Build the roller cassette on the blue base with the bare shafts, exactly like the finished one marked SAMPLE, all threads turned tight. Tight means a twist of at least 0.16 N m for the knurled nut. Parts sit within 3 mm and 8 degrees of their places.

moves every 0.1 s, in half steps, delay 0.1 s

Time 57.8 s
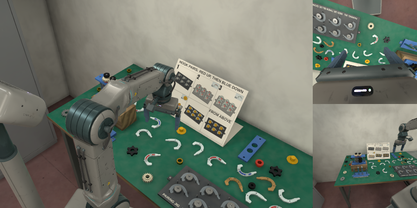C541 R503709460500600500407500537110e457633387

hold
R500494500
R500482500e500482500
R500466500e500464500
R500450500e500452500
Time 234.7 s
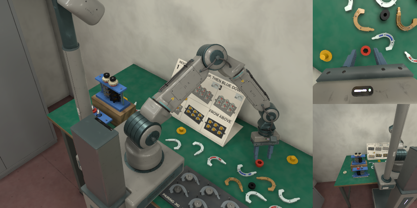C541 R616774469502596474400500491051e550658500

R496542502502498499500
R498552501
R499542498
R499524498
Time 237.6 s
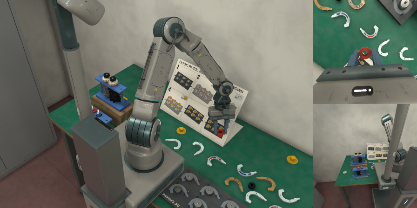C541 R565755496503597475400501491036e501631506

R384454559499502503500e401462461
R382456555e411466453
R380460552e418468447
R376466548e429470441
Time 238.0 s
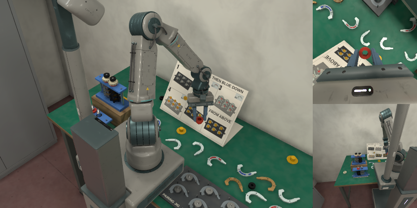C541 R544747506503597475400501492036e486625500

R373470542e440474437
R369476535e452478437
R366482530499502503500e461482441
R365488524e469486448
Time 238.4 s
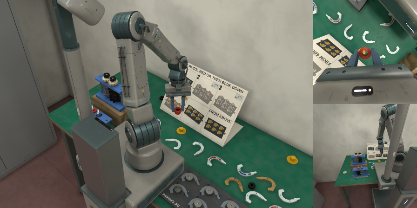C541 R516740516503597474400501492036e472619485

R364492518e472488456
R362496514
R361500512501502502500
R361500512
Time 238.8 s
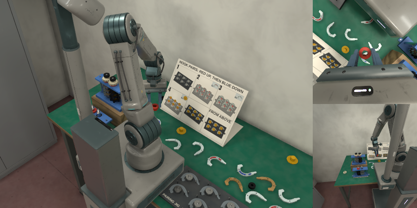C541 R492738519502597474400501493036e467618478

R361500512
R361500512e450512491
R362500514
R362500514500502500500
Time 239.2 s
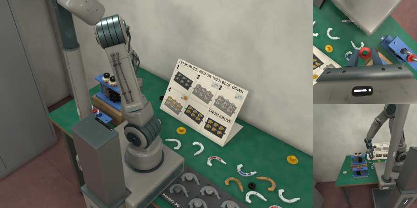C541 R461739522502597474400501493036e457619475

R364500513
R372502511499502503500
R387504510
R422514508
